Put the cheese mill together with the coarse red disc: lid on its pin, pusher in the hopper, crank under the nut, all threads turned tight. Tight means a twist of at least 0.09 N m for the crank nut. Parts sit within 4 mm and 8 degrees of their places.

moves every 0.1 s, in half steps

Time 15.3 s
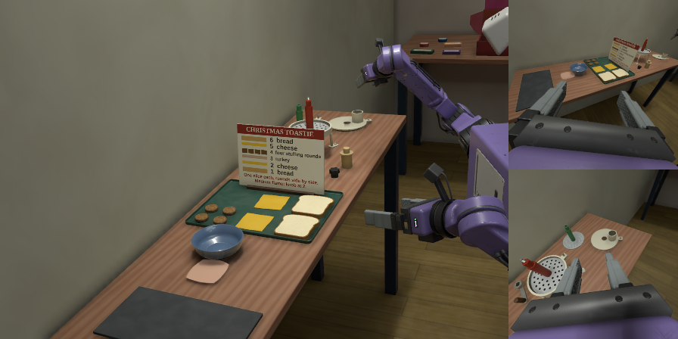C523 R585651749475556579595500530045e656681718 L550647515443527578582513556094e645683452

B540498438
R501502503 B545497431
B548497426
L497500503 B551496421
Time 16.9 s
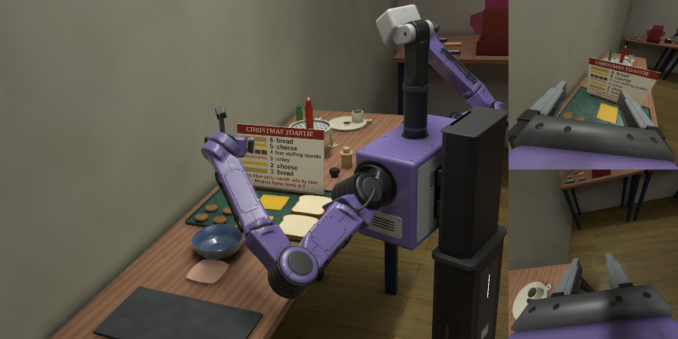C523 R650652785531556577592500462045e684681715 L473648628507527596599513490094e505683518

R499498497
hold
hold
hold
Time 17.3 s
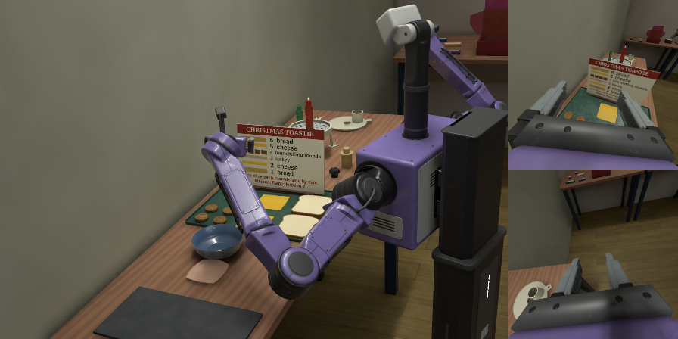C523 R650652785531556577592500462045e684681715 L473647627507527596599513490094e505683518

hold
L501500498
hold
hold
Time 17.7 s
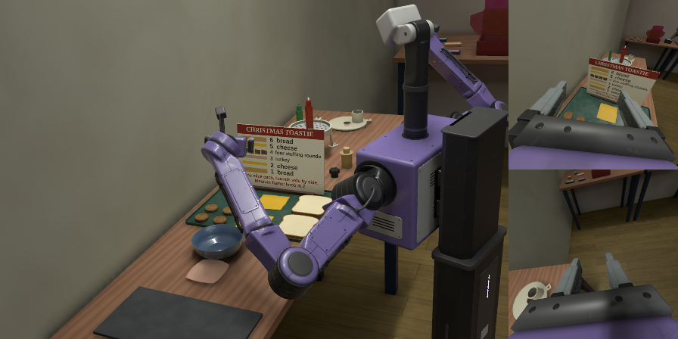C523 R650652785532556577592500462045e684681715 L473647628507527596599513490094e505683518

hold
R487510505500492500500 B500500500
R474520511498484499503e502510496
R455536520497472501500e500520494
R438548529497464501500e499528493
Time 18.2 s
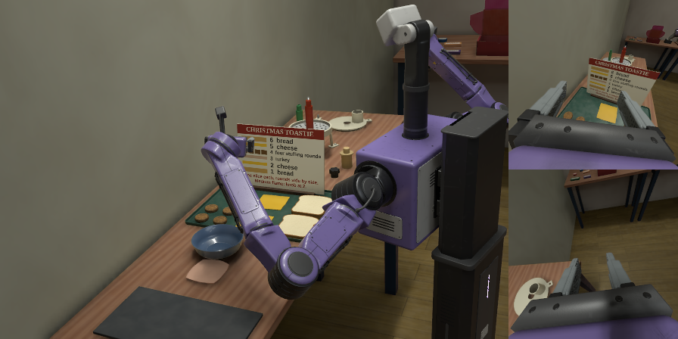C523 R647654786526556578595500468048e684683714 L473647628507527596599513489094e505683518

R426556532497456501500e499530491
R417560533497452501504e503528488
R415562532495452502500
R415564532495450502500
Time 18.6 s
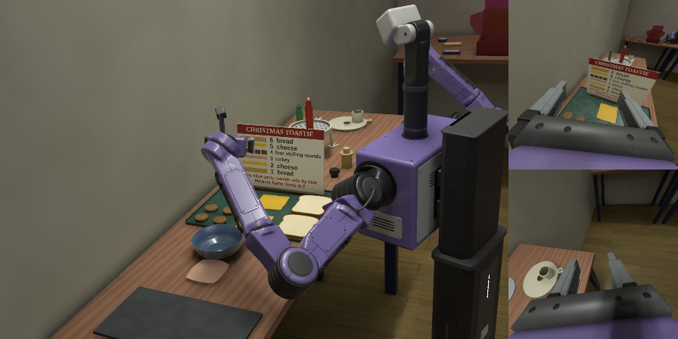C523 R635664792506558581600499493052e685687713 L473647628507527596599513490094e505683518

R418564531496450500500e499522493
R418564531497450501504e504512491
R418564531496450500500
R419562529496450500500
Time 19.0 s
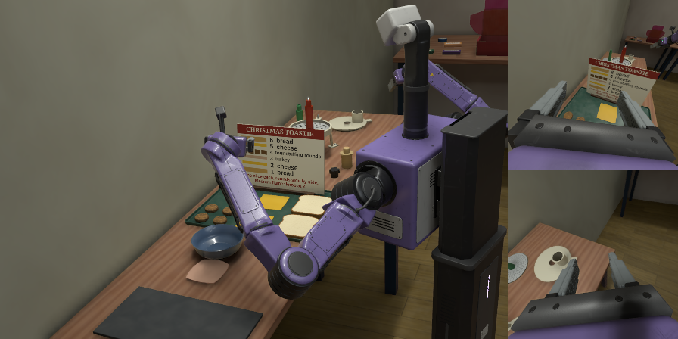C523 R621674797484560578598500520056e684689712 L473647628507527596599513490094e505683518

R419562529496450498500
R419562529498450499504e497490507
R419564529498450499500
R420564527496452498500
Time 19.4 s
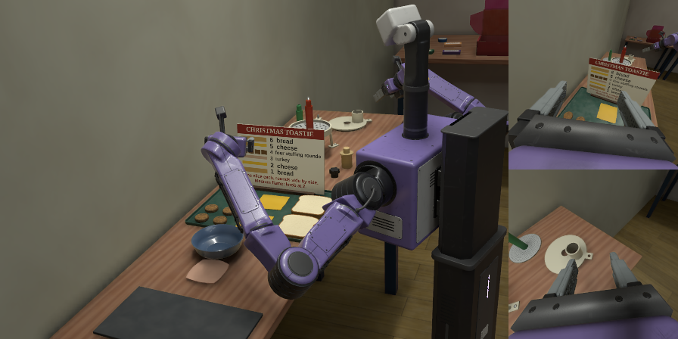C523 R608685802464562569589500546060e684688713 L473647628507527596599513490094e505683518

R423560525496452498500
R429556525496456498503
R442546520498462499500
R459536516500472500500
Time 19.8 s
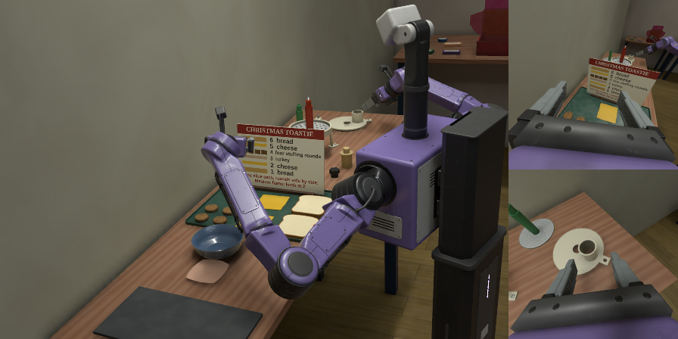C523 R597693805450564558576500565063e681682718 L473647628507527596599513490094e505683518

R475520509
R490510504501492498500
hold
R500500500
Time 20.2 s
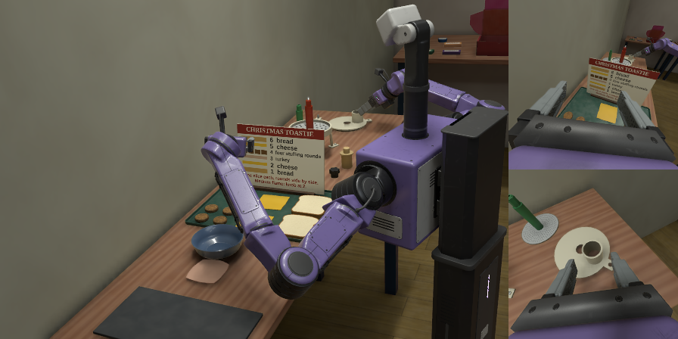C523 R593697807445564553569500572063e680680719 L473647628507527596599513490094e505683518

hold
hold
R490510509
R482522518
R474530526
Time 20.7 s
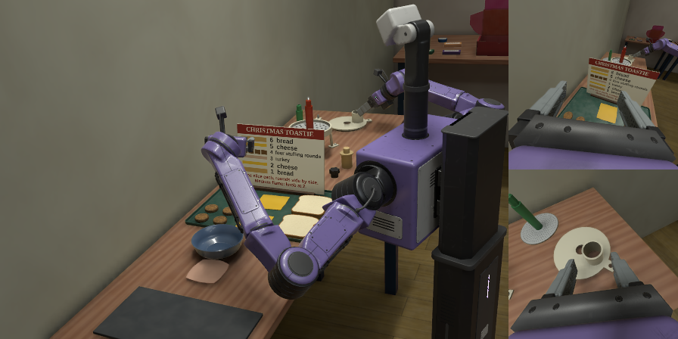C523 R592697807445565553569500572063e679678720 L473647627507527596599513490094e505683518

R474532526
R478526523
R483520515
R490512509
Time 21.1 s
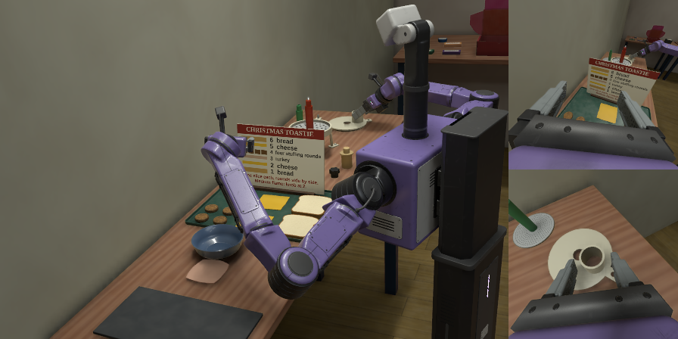C523 R587702812445565553569500572063e676672723 L473647628507527596599513490094e505683518

R496508505
hold
hold
hold
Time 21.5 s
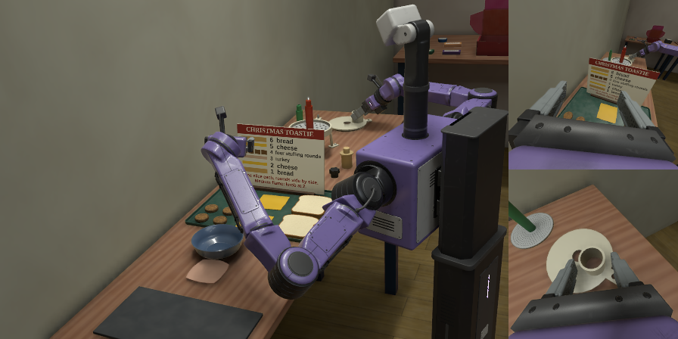C523 R587704812445565553569500572063e676670723 L473647628507527596599513490094e505683518

R500500500500500500460
R500500500500500500460
R500500500500500500460
R500500500500500500490
R500500500500500500490
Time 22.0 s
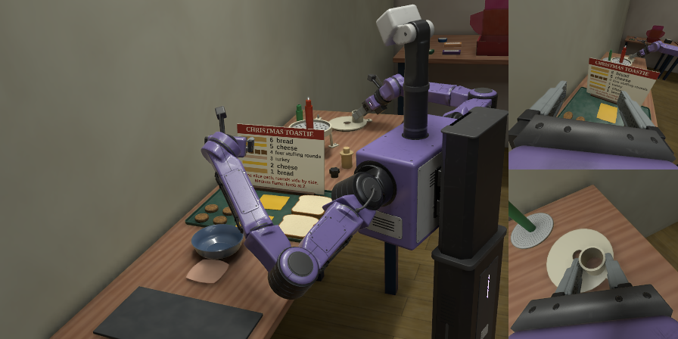C523 R587704812445564553569500572043e676671723 L473647628507527596599513489094e505683518

R500500500500500500490
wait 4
R497478497
R494454493500498500500
R482420480500486500500
R471396466500474500500
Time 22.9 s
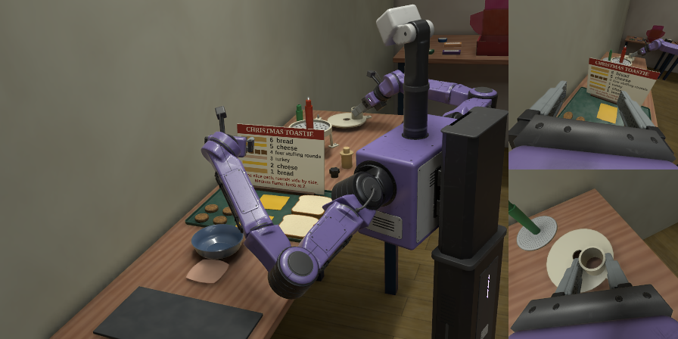C523 R586698811444565552568500573043e676670723 L473647628507527596599513490094e505683518

R461380454500464500500
R455374447501460503500
R451374441501458503500e481454509
R450376438499458502500
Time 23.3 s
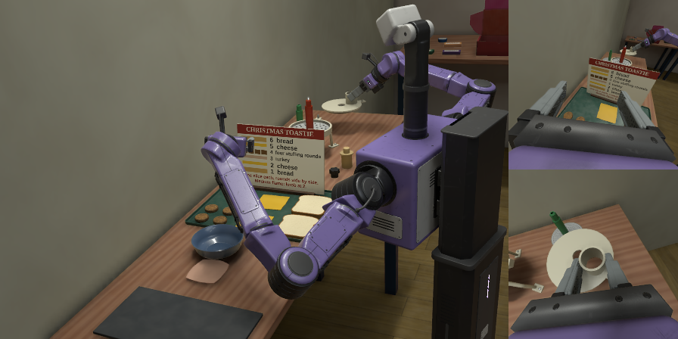C523 R580681805436565541554500584043e673663725 L473647628507527596599513490094e505683518

R446380432500456500500
R441384428500456500500
R437390422500456500500
R433396416499458502500
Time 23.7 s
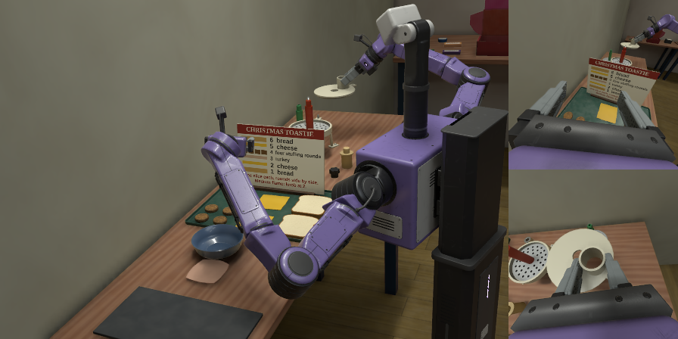C523 R570659792427565522529500596043e668653726 L473647628507527596599513490094e505683518

R428408408499458502500
R421422403499456502500
R415440396502456501500
R410458392500456500500
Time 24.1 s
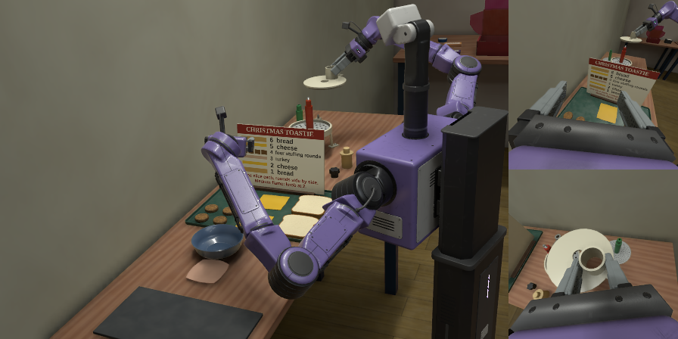C523 R558646777424565503504500600043e660643727 L473647628507527596599513490094e505683518

R410478394500458500500
R414492400499460502500
R428502417499466502500
R446508437499474502500
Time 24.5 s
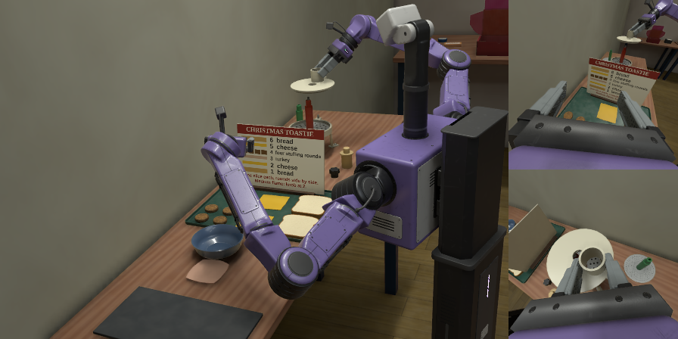C523 R545643762425565488484500599043e652638728 L473647627507527596599513490094e505683518

R468506463
hold
hold
hold
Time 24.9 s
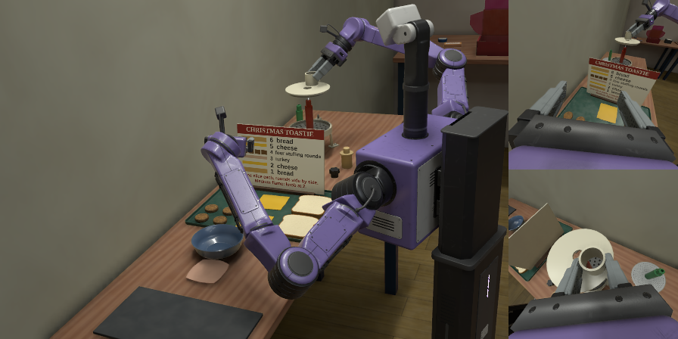C523 R539644755426564481475500597043e649638728 L473647628507527596599513490094e505683518

hold
R500512500
R500526500
R501542503
R501552503
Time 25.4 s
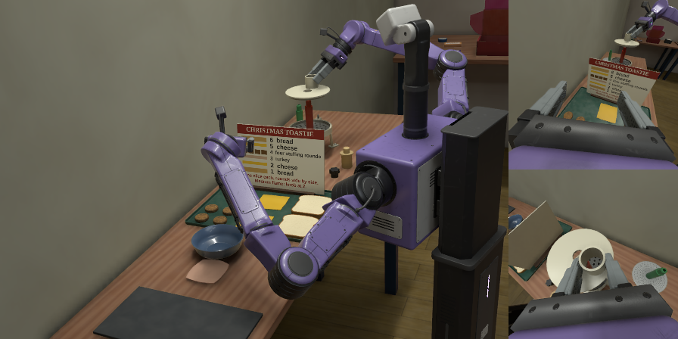C523 R539647755426564481475500597043e650639729 L473647627507527596599513489094e505683518

R502558501
R500558500
R501548498
R501536498
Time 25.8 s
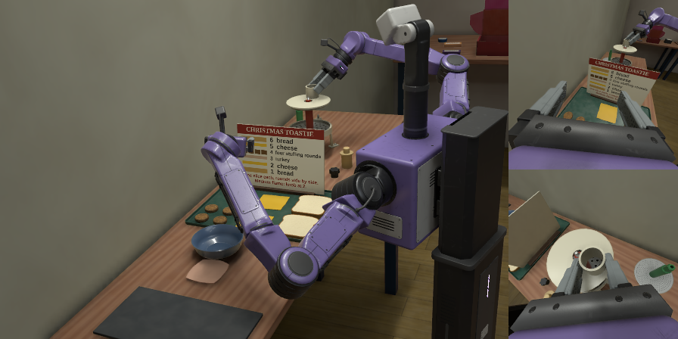C523 R539657756426564481475500597043e653643730 L473647628507527596599513489094e505683518

R500524500
R500518500
R500512500
hold
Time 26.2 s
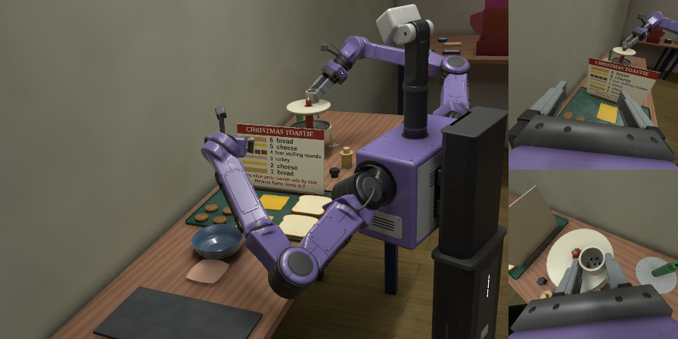C523 R539660756426564481475500597043e653644730 L473647628507527596599513489094e505683518

hold
hold
hold
R500516500
R502536501
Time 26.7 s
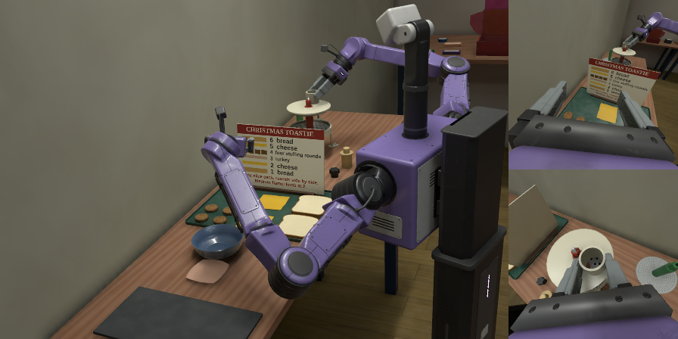C523 R539661756426564481475500597043e654645730 L473647628507527596599513489094e505683518

R503556499
R501564498497498501500
R501558498
R501546498
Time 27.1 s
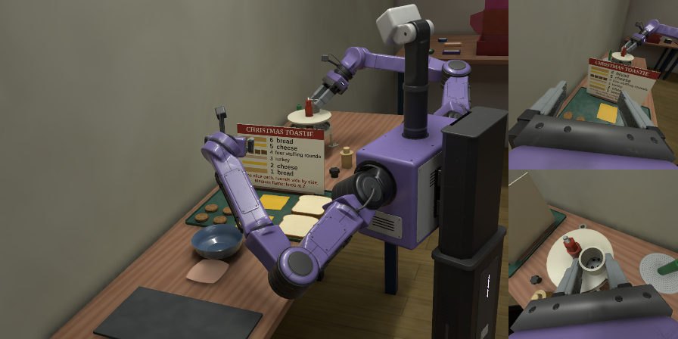C523 R539671756426564480475501597043e655648731 L473647628507527596599513489094e505683518

R500536500500500500500
R500528500
R500526500
R500524500
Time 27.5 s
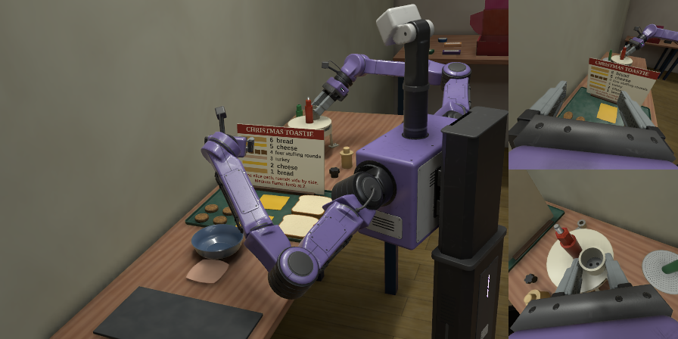C523 R539676756426564480475500597043e656650731 L473647628507527596599513489094e505683518

hold
R500510500500500500515
hold
hold
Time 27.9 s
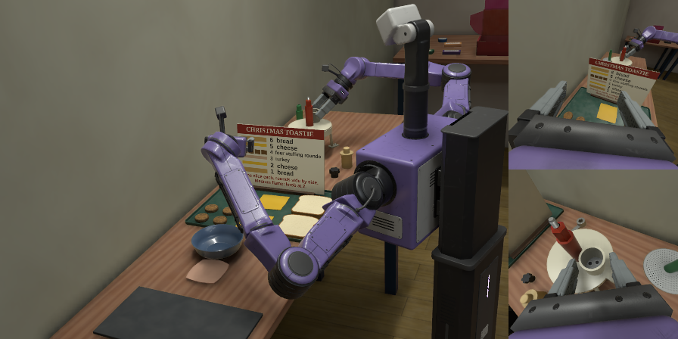C523 R539678756426564480475500597058e656651731 L473647628507527596599513489094e505683518

hold
hold
hold
R516488502
R529476503500498500497
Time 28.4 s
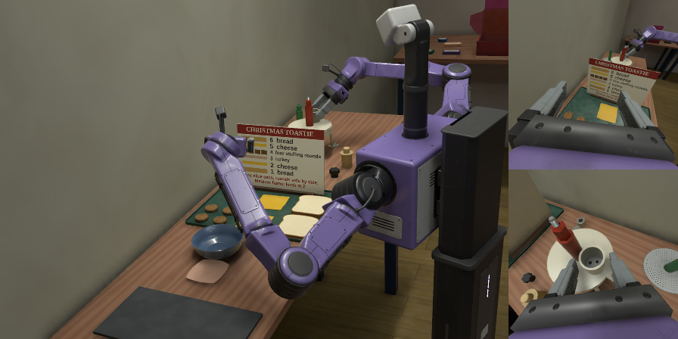C523 R540678756426564480475501597058e656651731 L473647628507527596599513490094e505683518

R546470493501494498500
R554476474502486496496
R557486439502478494500
R555496408503470493497
